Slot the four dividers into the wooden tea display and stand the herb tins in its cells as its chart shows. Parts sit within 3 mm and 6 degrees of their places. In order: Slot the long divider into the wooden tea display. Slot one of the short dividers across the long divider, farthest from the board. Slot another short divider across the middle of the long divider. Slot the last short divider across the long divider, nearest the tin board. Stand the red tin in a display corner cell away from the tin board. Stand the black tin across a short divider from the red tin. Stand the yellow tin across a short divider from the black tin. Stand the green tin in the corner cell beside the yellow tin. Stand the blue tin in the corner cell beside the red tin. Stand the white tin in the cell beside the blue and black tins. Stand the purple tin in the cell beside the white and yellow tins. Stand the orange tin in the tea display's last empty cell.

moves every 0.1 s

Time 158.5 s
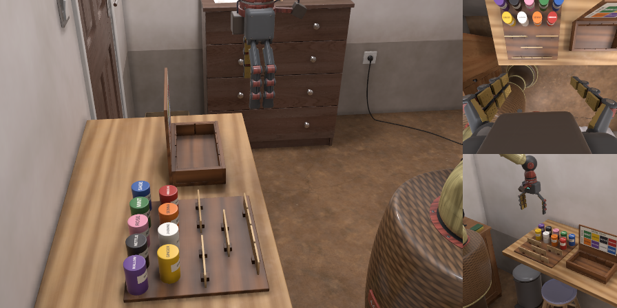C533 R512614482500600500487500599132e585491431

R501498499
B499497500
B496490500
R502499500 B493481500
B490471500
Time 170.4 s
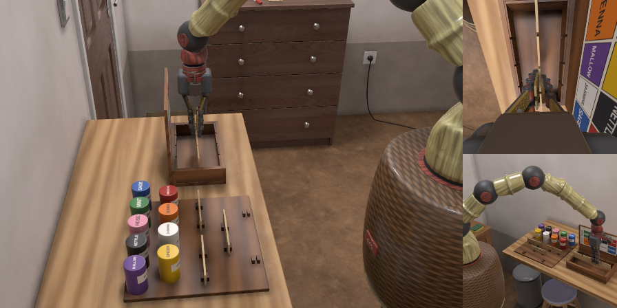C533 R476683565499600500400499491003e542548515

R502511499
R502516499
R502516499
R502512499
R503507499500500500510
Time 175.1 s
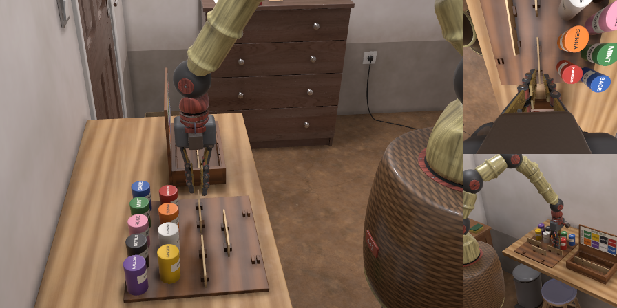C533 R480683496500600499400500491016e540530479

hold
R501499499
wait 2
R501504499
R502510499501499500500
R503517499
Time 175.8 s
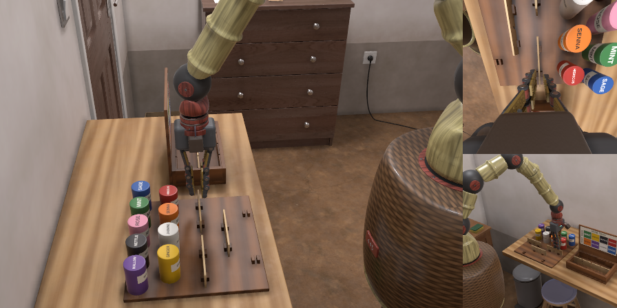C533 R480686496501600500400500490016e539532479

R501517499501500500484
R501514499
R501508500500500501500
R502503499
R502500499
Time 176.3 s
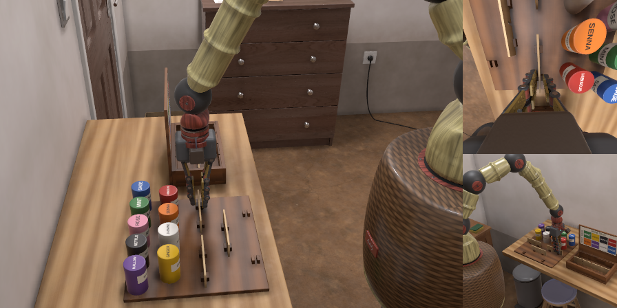C533 R480693496500600500400500490012e536536480

hold
hold
hold
hold
R501489500
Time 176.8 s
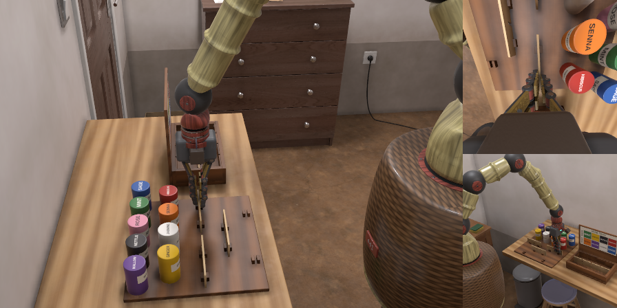C533 R480693496500600500400500490003e536536480

R503478501500501500500
R511470508500506500500
R520469515500511500500
R526477520499516501500
R526485521499518500500
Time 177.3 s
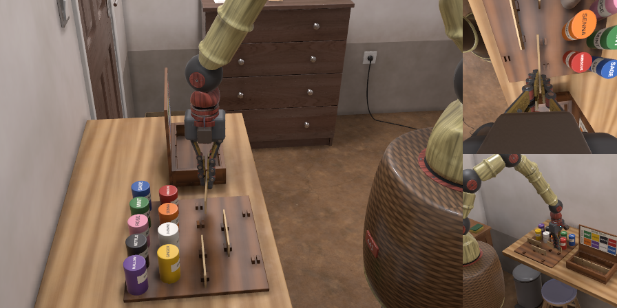C533 R487681502499600500400499504003e545526482

R525492523499519500500
R522494525500519500500
R517494528500519500500
R512493531500519500500
R506492533500520500500
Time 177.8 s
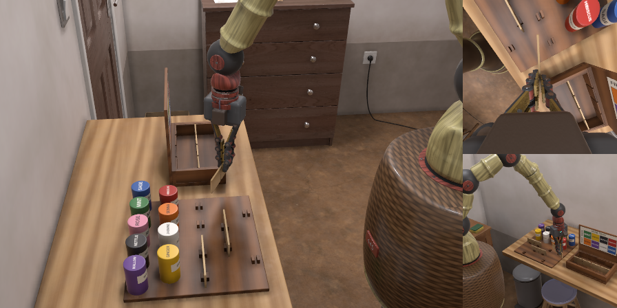C533 R497678516498600498407499538003e552523490

R502493533500520501500
R498494533500519501500
R495494533500519501500
R493493533500519500500
R491493532500519501500
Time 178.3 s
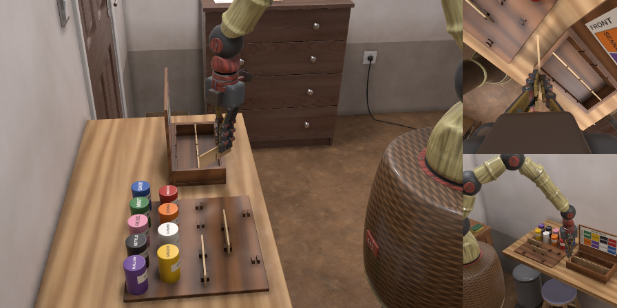C533 R495675534496600498426499568003e554525499

R491494532500519501500
R490494532500519501500
R491494532500519501500
R490494532500519501500
R490494532500520501500
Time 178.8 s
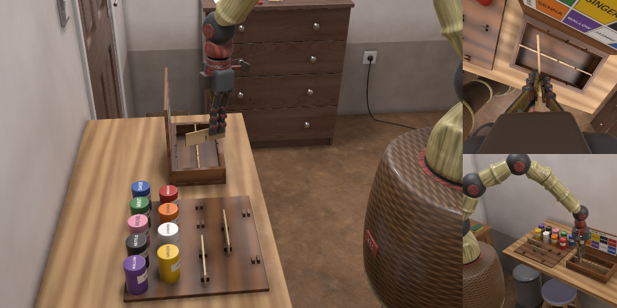C533 R490673551495600499454499589003e553530507

R490496532500520501500
R490497533500519501500
R491500532500518501500
R490506532500515501500
R492513528500512501500
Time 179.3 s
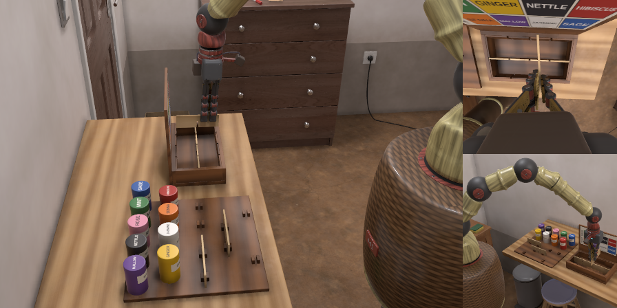C533 R484673568493600499485500599003e550538516

R495515518
R499512506501502501500
R502505499
R502500497
hold
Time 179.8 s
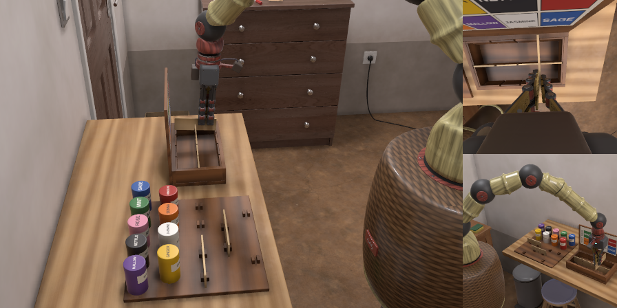C533 R483679573492600500491499600003e549543519

hold
R501502500
R501505501500500499500
R501506500
R501504499
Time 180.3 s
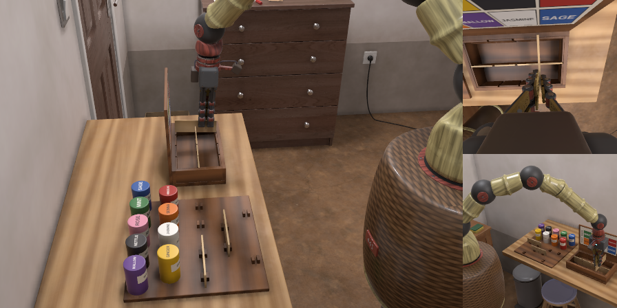C533 R483681574494600500491500600003e548545520

R502502499501500500500
R503500499
R502500499501500498500
R501500500500500497500
R500501499500500496500
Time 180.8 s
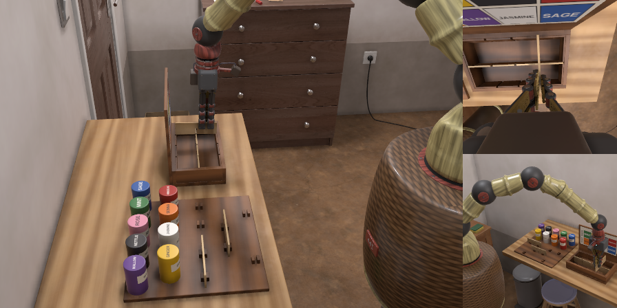C533 R483683573496600500491499600003e546547520

R500501499501500497500
R500500499501500498500
hold
hold
hold
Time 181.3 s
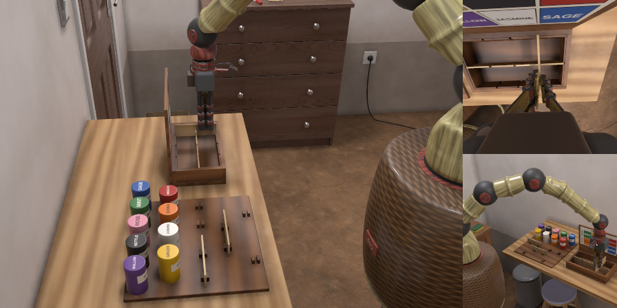C533 R482684573500600501491499600003e545549519

hold
R501504499
R501511499
R501516499
R501515500
R501512500
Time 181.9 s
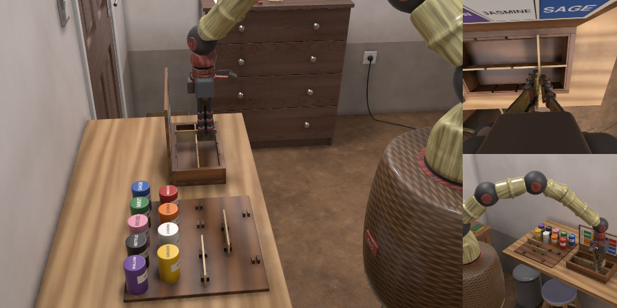C533 R482690574500600500491500600003e544553521

R502507500500500501510
R501501499
hold
R501499499
hold
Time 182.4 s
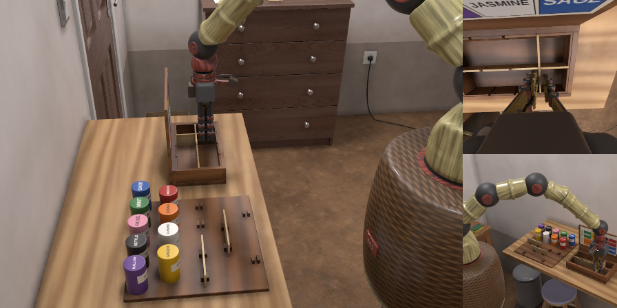C533 R482692574499600500491500600016e543554521

hold
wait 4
R502498499
hold
hold
hold
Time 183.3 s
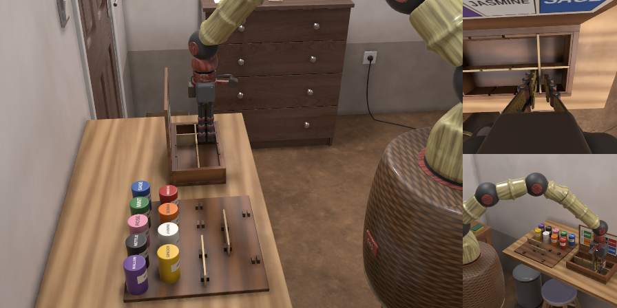C533 R482692574499600500491500600016e543554521

R501487499
R502477497
R503469485501496500500
R507471469500491500500
R506476461500485500500
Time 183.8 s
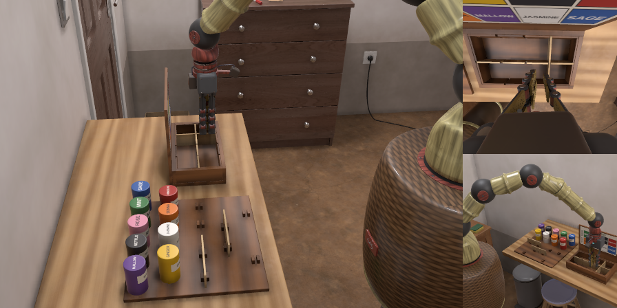C533 R484681566499600501482499598016e546544516

R507484460500482499500
R507492461500481499500
R506495462499480500500
R507495462499480500500
R507496460499480499500
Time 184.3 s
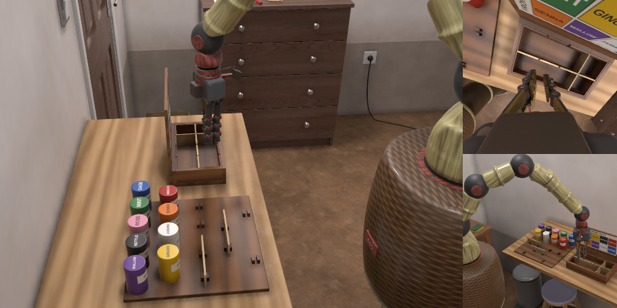C533 R486678546499600501449499586016e548534505

R507495460500481500500
R507496460499481500500
R507496461499480500500
R507496461499480499500
R507496460500481500500
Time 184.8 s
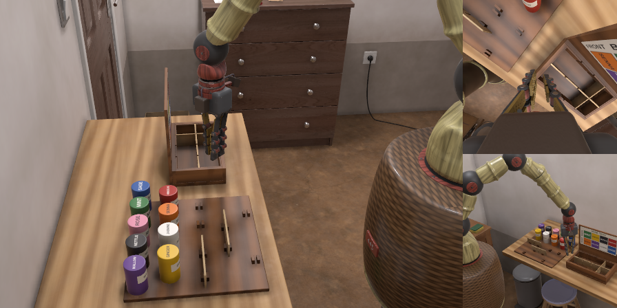C533 R489677525500600501422500563016e549527494

R507496460500481500500
R508496460499480500500
R507496461499480500500
R507496461499481500500
R507497461499481499500
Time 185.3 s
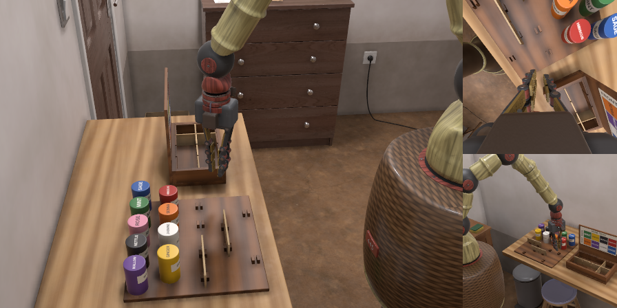C533 R492676505500600500405500533016e550522483

R507497461500480499500
R507498460500480500500
R507500460499480500500
R507502460499481500500
R507508462499485500500
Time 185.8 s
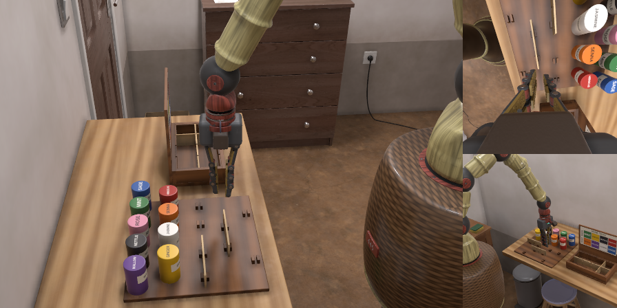C533 R495677484500600501400500498016e551520473

R506513466499489500500
R505516478499494500500
R503513491
R502507499
hold
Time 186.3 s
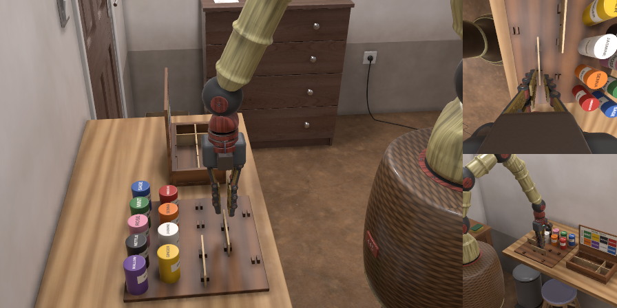C533 R496683476500600500400500490016e547523468

hold
R501499500500500500500
hold
hold
R501504500
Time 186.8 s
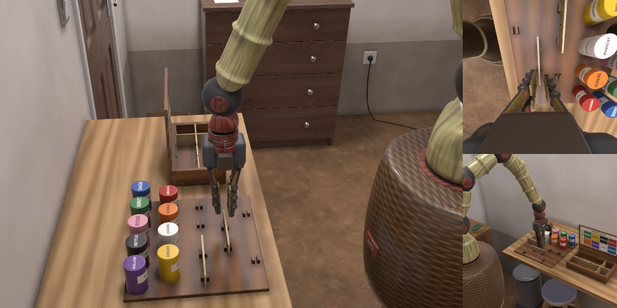C533 R496683477500600500400500490016e547523468

R502511500
R503517500
R501517500500500500484
R501514500
R501509499
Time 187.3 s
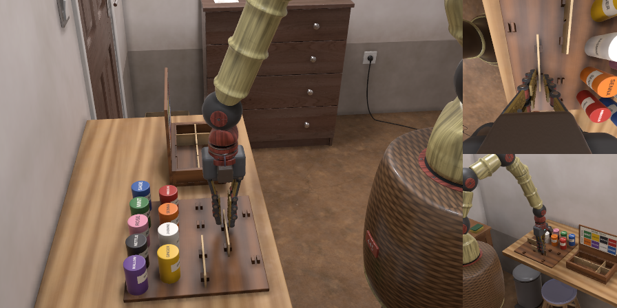C533 R496692477501600500400501490016e543529469

R502504499
hold
R501498500
hold
hold
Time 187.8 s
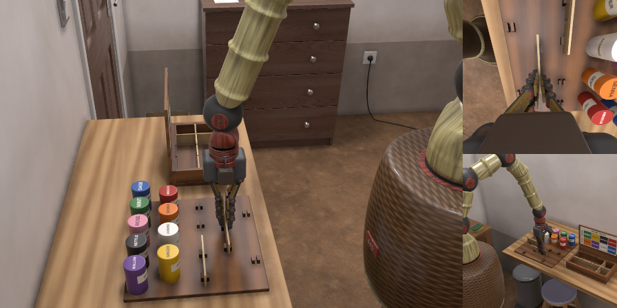C533 R496693477501600500400501490003e542530469

hold
hold
hold
R501499501
hold
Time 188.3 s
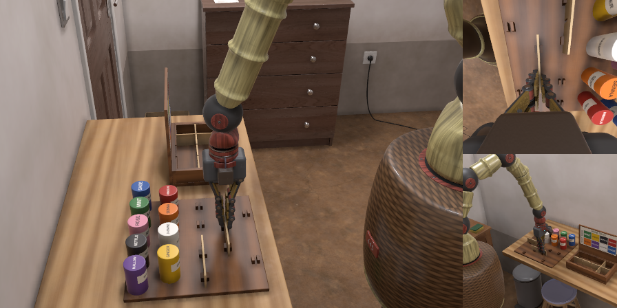C533 R496693477501600500400501490003e542530469

hold
hold
R501488500
R501478502500501501500
R502471513500506501500
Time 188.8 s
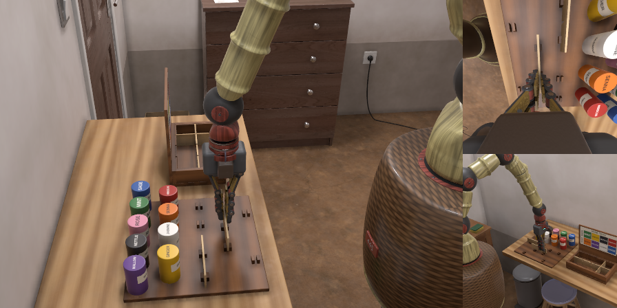C533 R496687478499600500400499492003e544527469

R506472524500511500500
R505478531499515500500
R505486533499518500500
R505491533500519500500
R505493533500519500500
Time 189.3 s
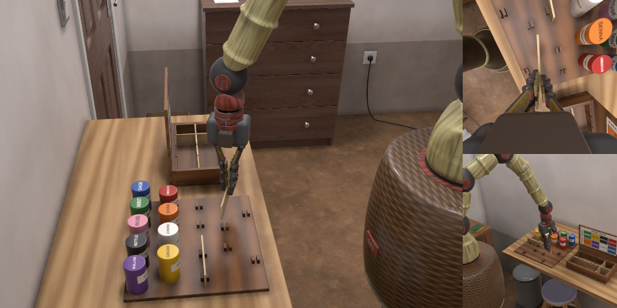C533 R499679494499600499402499521003e551521477

R505493533500519500500
R504494533500520501500
R501493533501520501500
R500493533501519501500
R498493532500519501500
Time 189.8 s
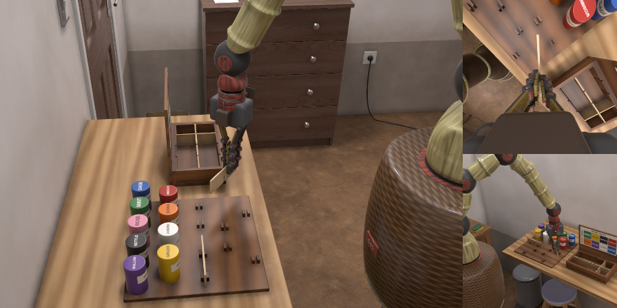C533 R500677512497600499416498554003e554521486

R497494532500519500500
R495494532500519500500
R493494532500519501500
R491494531500519501500
R491494531500519501500
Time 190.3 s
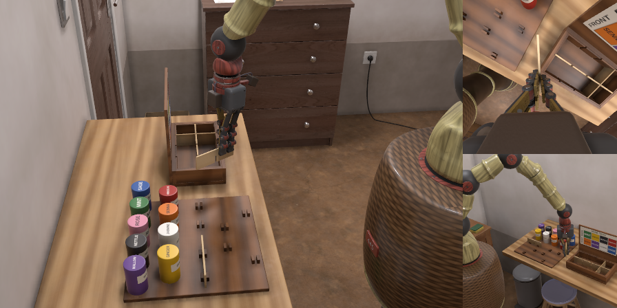C533 R496674529496600498439499579003e555523495

R490494531500519501500
R489494531500519501500
R489494531500519501500
R489495530500519501500
R488497531500519501500
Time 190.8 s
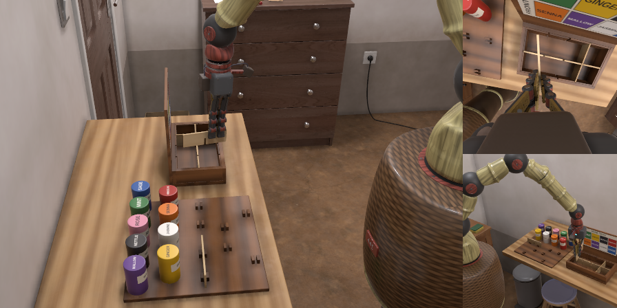C533 R490672545494600499470499595003e553527503

R488500531500519501500
R489507530500516501500
R490513527501512501500
R495515516501506500500
R499512505
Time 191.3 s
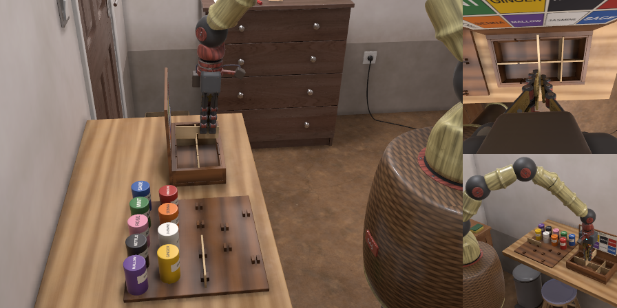C533 R484678558494600500490499600003e549536511

R501506499
hold
hold
hold
R500501500
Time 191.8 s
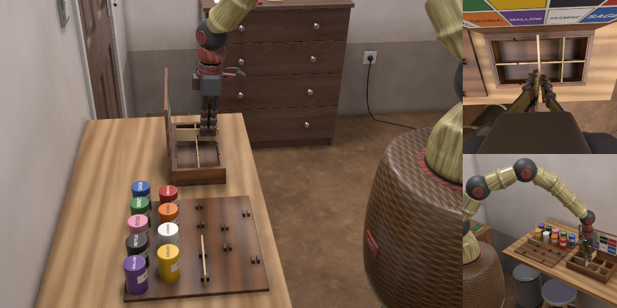C533 R484680558494600501490499600003e549538511

R499503501500501500500
R499504500
R500504500
R503503499
R504501499
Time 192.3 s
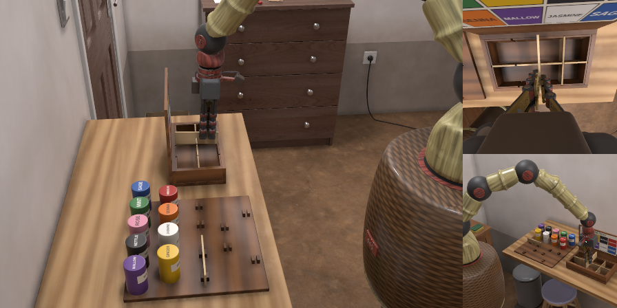C533 R484683559494600501491499600003e548540512

R503500499500500499500
R501500499500500497500
R500501499501500496500
R500501499501500496500
Re490505504
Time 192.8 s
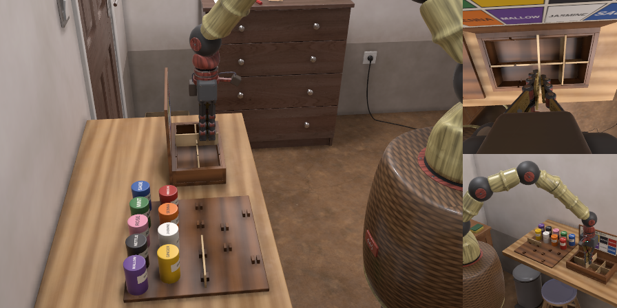C533 R484684559499600501491499600003e546542512

hold
R501498499
hold
hold
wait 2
R501498498
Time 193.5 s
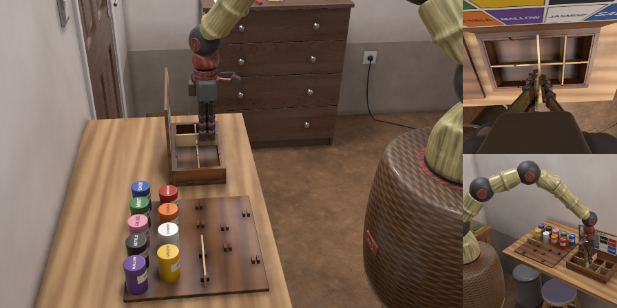C533 R484684559499600501491499600003e545542512

hold
hold
hold
R501504499
R501511499
R501516499
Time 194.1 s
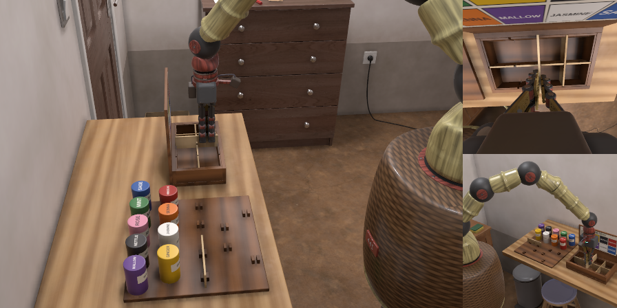C533 R484686558499600501491499600003e544543512

R501516499
R502512499
R501508499500500500510
hold
hold
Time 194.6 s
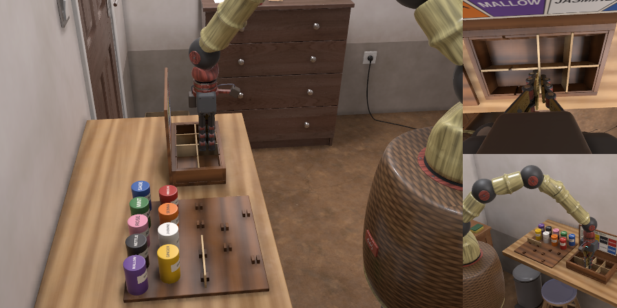C533 R484692558500600501491499600004e542547514

hold
hold
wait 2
R501498499
hold
hold
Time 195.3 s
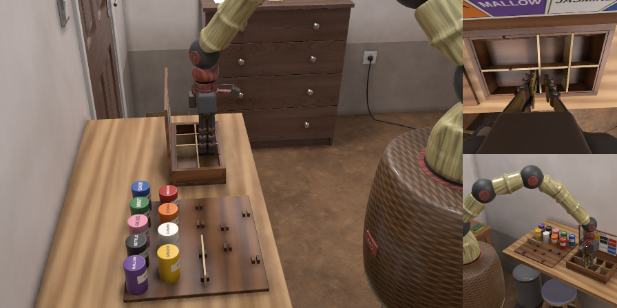C533 R484692558499600501491499600016e542547514

R501488499
R501477497500499500500
R501468484500495501500
R502470467500491500500
R502477458500486500500
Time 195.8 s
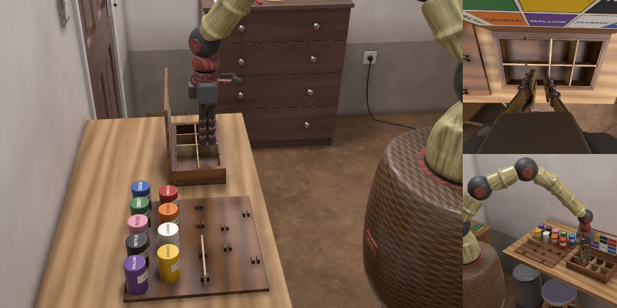C533 R484681550499600501482498598016e545538508

R501486456500482499500
R501493457499480499500
R501495458499480500500
R502495458499480500500
R502495457500480500500
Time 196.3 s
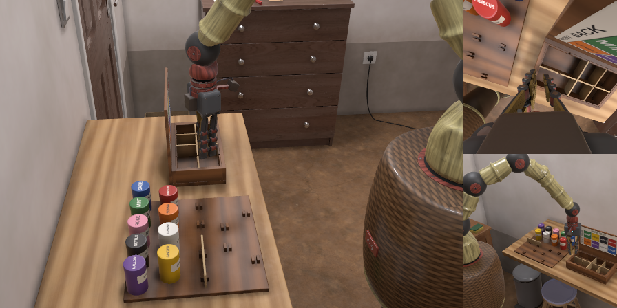C533 R484678528499600501449499586016e546530496

R502495457500480500500
R502496457499480500500
R501496458499480500500
R502497457499480499500
R501496457500480500500
